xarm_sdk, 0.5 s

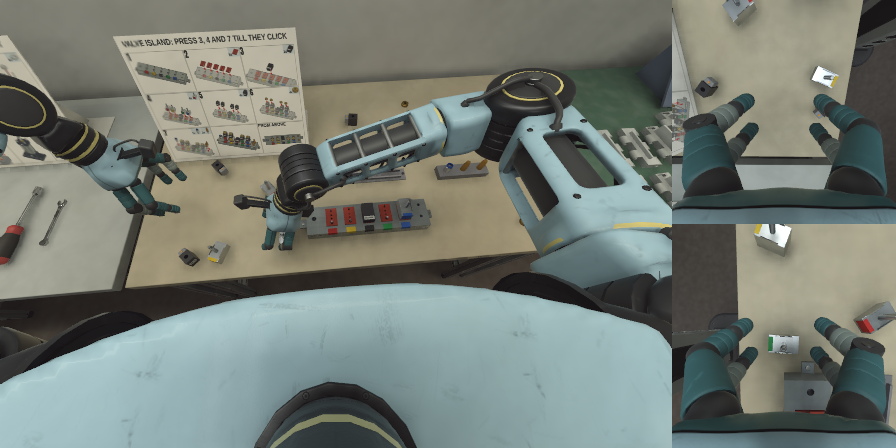R 318 121 87, -1 43 -90, 100 2 0, 63, tips 19 -40 131, 19 39 131, -19 39 131, -19 -39 131. L 388 320 164, 0 -22 -98, -100 0 0, 61, tips 19 38 131, 19 -38 131, -19 -38 131, -19 39 131. Base. Camera 112 -3 570, 39 -4 -92, -9 -100 0
right.set_servo_cartesian([317.6, 120.8, 87.3, 180.0, -25.4, 91.0])
right.set_gripper_position(479)
right.move_thumb(18.6, -39.6, 131.1)
right.move_index(18.6, 39.5, 131.2)
right.move_middle(-18.6, 39.1, 131.0)
right.move_ring(-18.6, -39.4, 131.1)
left.set_servo_cartesian([387.6, 320.4, 164.4, -179.7, -12.8, -90.3])
left.set_gripper_position(461)
left.move_thumb(18.6, 38.4, 131.2)
left.move_index(18.6, -38.4, 130.8)
left.move_middle(-18.6, -38.2, 130.7)
left.move_ring(-18.6, 38.6, 130.9)
base.move(0.0, 0.0, 0.0)

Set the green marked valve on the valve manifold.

right.set_servo_cartesian([317.6, 122.9, 49.0, 180.1, -25.3, 87.3])
right.move_thumb(18.6, -39.4, 131.3)
right.move_index(18.6, 39.8, 131.2)
right.move_middle(-18.6, 39.5, 131.0)
right.move_ring(-18.6, -39.7, 131.1)
left.set_servo_cartesian([387.6, 320.2, 164.4, -179.7, -12.8, -90.3])
left.move_thumb(18.6, 38.2, 131.2)
left.move_index(18.6, -38.6, 130.8)
left.move_middle(-18.6, -37.6, 130.8)
left.move_ring(-18.6, 38.9, 130.9)
base.move(0.1, 0.2, 0.0)
